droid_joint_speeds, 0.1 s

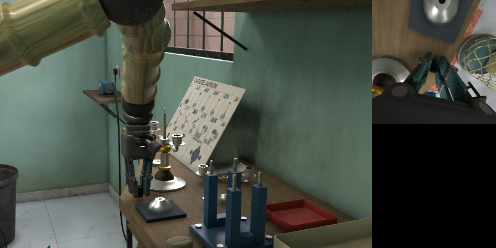R joints 119 25 52 114 -73 -59 -14, 649 -26 854, 0 0 -100, -100 1 0, 18. Torso joints 561. Camera 282 -1122 1259, 41 89 -20, 91 -41 1

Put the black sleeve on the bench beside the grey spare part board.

[-0.03, -0.01, -0.01, -0.02, 0.01, 0.01, 0.01, 0.88, 0.001]
